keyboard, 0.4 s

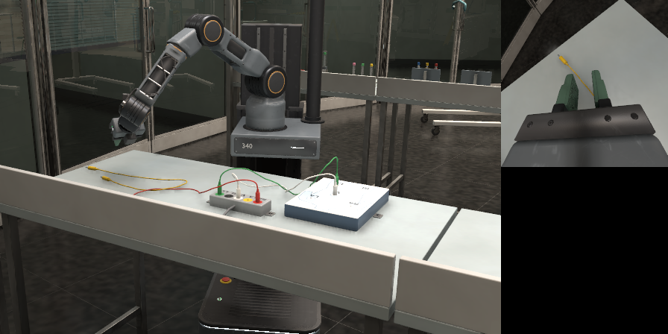R -413 472 1863, -40 62 68, 86 0 51, 26. Base. Camera 598, 0 29 96, 100 -1 0

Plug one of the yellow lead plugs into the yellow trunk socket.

> a85 f17 w45 i5 q28 j5
